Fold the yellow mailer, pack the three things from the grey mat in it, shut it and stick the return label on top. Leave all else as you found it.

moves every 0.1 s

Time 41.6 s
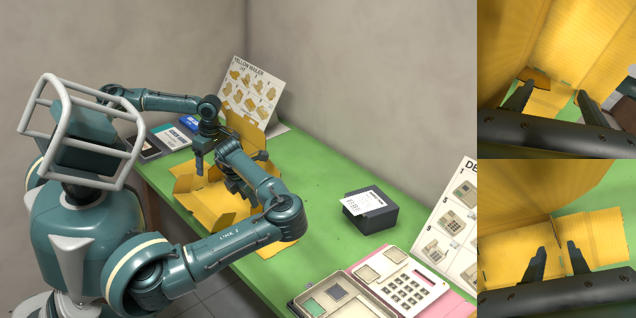C535 R507732528528594520561499420037e525674449 L477730567495600497437495422076e406677583

R463478489502500497540
R455491491503500495540
R451500498503500495536
R451505505503500495500
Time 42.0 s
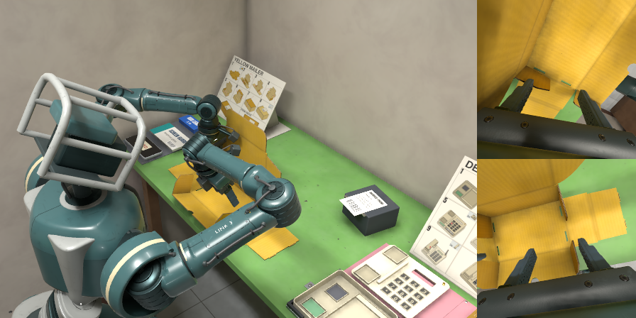C535 R491723524533591524561499421073e520668454 L477730567496600497437495422079e406677583

R450508510503500496500e472489538
R450510512503499496500
R452511513504500496500
R453514513504500496500
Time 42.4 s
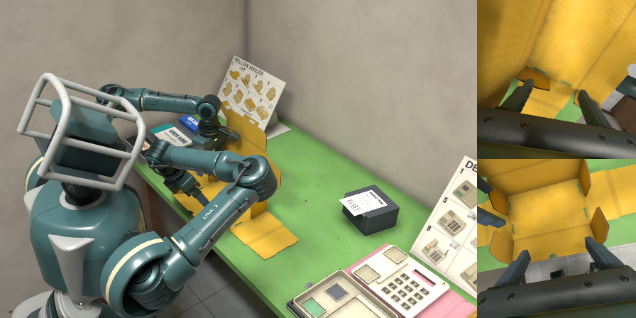C535 R467727528540587529561499421096e507664471 L477730567496600497437495422078e406677583

R459523512503500496500
R467533511
R478541509501499499500
R489542509
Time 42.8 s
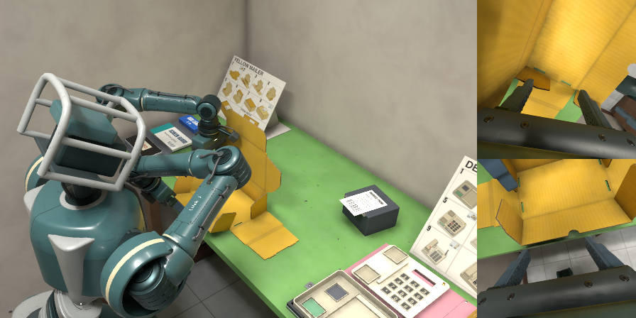C535 R452740532543584532561499421096e494669484 L477730567496600497437495422078e406677583

R504528511500500500500
R514509514
R517495512
R513489509
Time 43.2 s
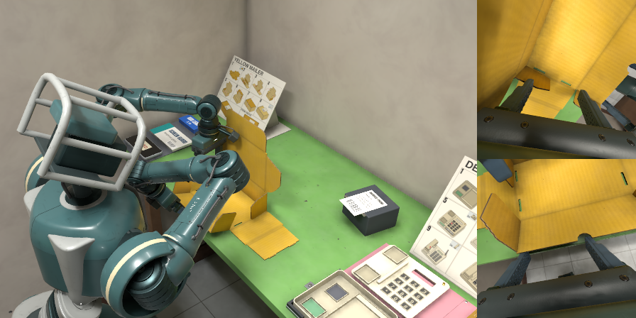C535 R455746536544584532561499420096e495672486 L477730567496600497437495422078e406677583

R511486509
R513485510
R515486511
R515487511
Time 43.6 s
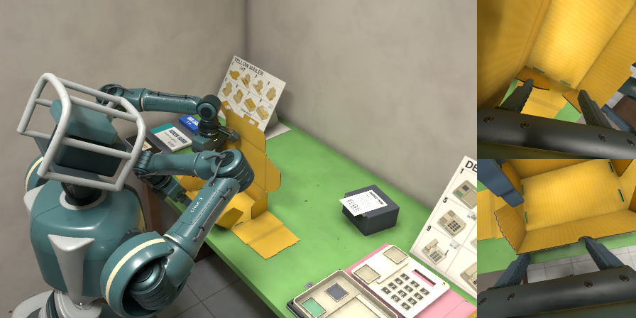C535 R459740540543584532561499421096e497670483 L477730567496600497437495422079e406677583

R515489510
R514489510 L499511500
R515491511
R515493512 L497511500497501504500
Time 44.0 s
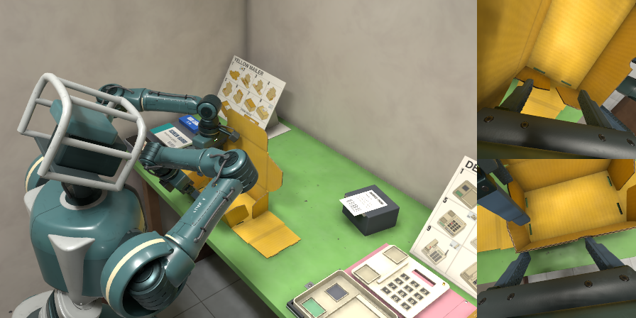C535 R464736543543585532561498421096e499669481 L478730568496600497437496422079e406677583

R512497509 L496511501497507503500
R508499506 L495511503496514503500
L495511504496518502500
L495511504497518502500
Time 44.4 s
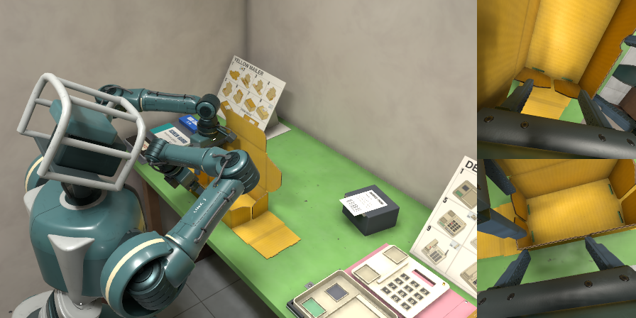C535 R468735546543585532561498421096e500669480 L476730569496600497426495433079e404678584

L497514502500512499500
R503500499500500501460 L498516500502506496500
R504497484498500503460 L498515499501502497500
R507495466496500505460 L497516499500501500496
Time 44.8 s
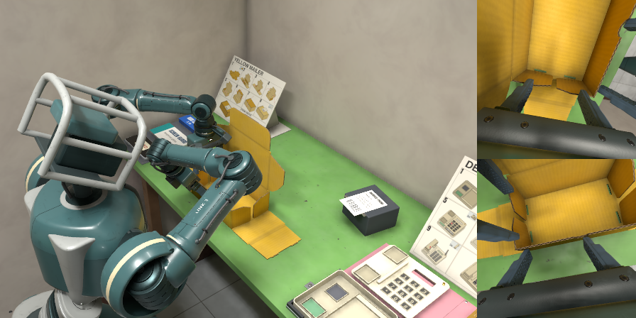C535 R468734545542585532561499421090e502668478 L476730569501600500419501441079e402678585

R516495456495501507460 L498516500500500501500
R526499454494501508460 L499515501
R532501454493500508460
R534503454493500508460 L499515501
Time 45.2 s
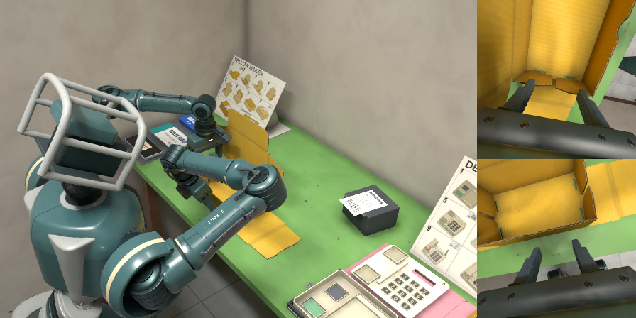C535 R478732524532591524561499421049e516668462 L476730569501600499419500441074e402678585

R535503454492500509460
R537502455492500509460
R542502461493500509500
R546503469493500509500
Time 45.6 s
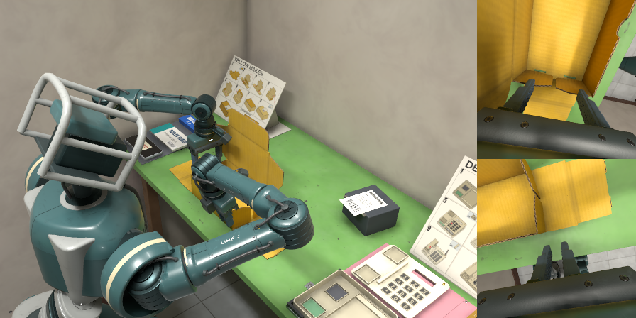C535 R493733506521597515561500421013e528673437 L476730569501600499419500441074e402678585

R551504476492500508500e510512453
R553503481493501508500e505510463
R554502484493501508500e503510472
R554503485493500508500e502510479
